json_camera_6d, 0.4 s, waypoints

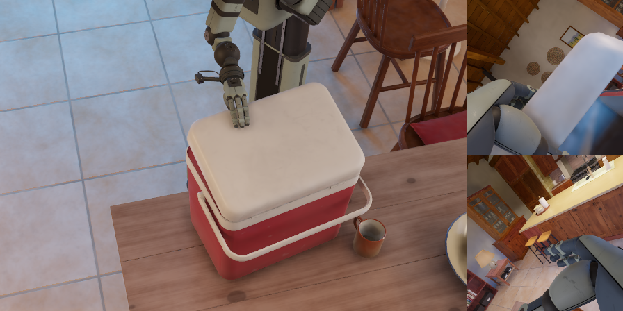R -174 -529 1643, 37 79 -48, -92 36 -13, 81, tips 13 -10 103, 18 89 104, 3 90 105, -11 90 102. L 4 -84 1772, 12 98 13, -14 -11 98, 81, tips 11 11 103, 18 -90 104, 3 -90 105, -10 -90 102. Camera 1727, 4 -62 -78
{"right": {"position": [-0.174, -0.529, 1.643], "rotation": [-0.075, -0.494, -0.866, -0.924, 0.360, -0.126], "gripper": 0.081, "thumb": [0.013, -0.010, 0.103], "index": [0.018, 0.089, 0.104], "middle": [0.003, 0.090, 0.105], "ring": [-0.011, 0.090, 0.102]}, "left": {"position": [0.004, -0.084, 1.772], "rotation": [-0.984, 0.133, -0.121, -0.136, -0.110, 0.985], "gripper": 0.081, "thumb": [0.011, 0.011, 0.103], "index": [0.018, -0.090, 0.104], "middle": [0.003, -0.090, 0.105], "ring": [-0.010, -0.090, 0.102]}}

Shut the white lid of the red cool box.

{"right": {"position": [-0.174, -0.529, 1.644], "rotation": [-0.074, -0.494, -0.866, -0.924, 0.360, -0.127], "gripper": 0.081, "thumb": [0.013, -0.010, 0.103], "index": [0.018, 0.089, 0.104], "middle": [0.003, 0.090, 0.105], "ring": [-0.011, 0.090, 0.102]}, "left": {"position": [-0.007, -0.069, 1.796], "rotation": [-0.997, 0.041, -0.071, -0.076, -0.125, 0.989], "gripper": 0.075, "thumb": [0.014, 0.007, 0.105], "index": [0.018, -0.089, 0.104], "middle": [0.003, -0.090, 0.105], "ring": [-0.010, -0.089, 0.102]}}
